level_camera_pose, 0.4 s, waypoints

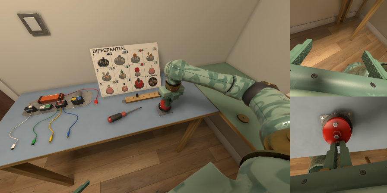R 122 442 383, -1 100 1, 93 0 36, 7. L -211 625 40, 45 52 73, 88 -9 -47, 110. Base. Camera 1323, 0 71 71, 100 0 0
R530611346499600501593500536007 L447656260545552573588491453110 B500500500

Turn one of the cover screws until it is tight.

R529610346499600501586501449012
